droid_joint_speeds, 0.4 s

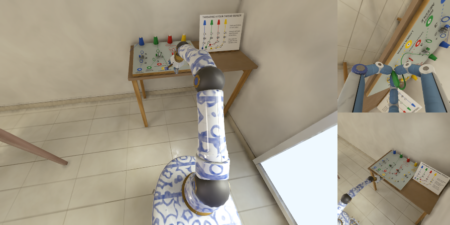R joints 7 46 14 58 -10 37 1, 810 12 860, 64 6 -76, 76 5 65, 8, tips 0 -13 132, 10 6 132, -10 6 132. Torso joints 321. Base. Head -6 51. Camera 15 142 1340, 62 -7 -78, -11 -99 0

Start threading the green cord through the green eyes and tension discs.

[0.00, 0.00, -0.01, 0.00, 0.01, 0.00, -0.01, 0.96, 0.000, 0.000, 0.000, 0.000, 0.000, 0.000, 0.000, 0.000, 0.000, 0.084, 0.000, 0.000, 0.000, 0.00, 0.00]
